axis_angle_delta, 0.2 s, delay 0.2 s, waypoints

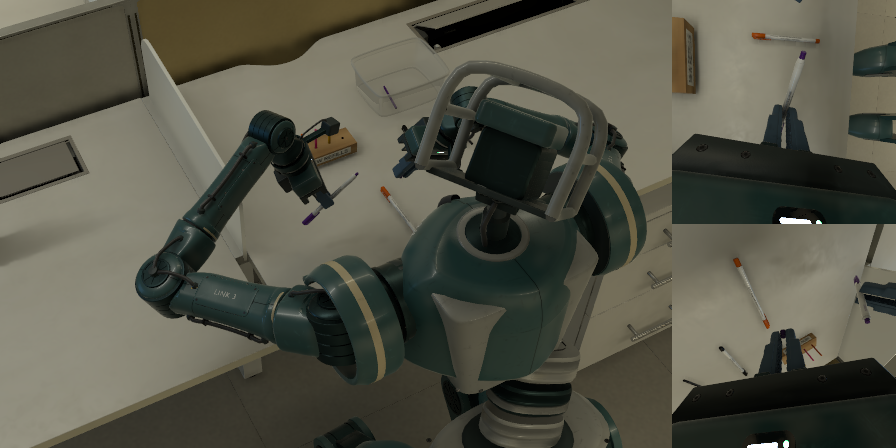R 402 -91 119, 36 36 -86, 1 92 39, 8. L 414 64 112, -9 -42 -90, -98 19 1, 8. Base. Camera -682 635 1466, 58 -31 -76, -47 -88 0

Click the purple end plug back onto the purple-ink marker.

right position: -0.5 6.5 6.2; rotation: 0.94 -0.04 -0.34 23.7; gripper: 0.0
left position: 0.0 -0.1 0.1; rotation: -0.71 0.71 0.01 0.5; gripper: 0.0
base: 0.0 0.0 0.0
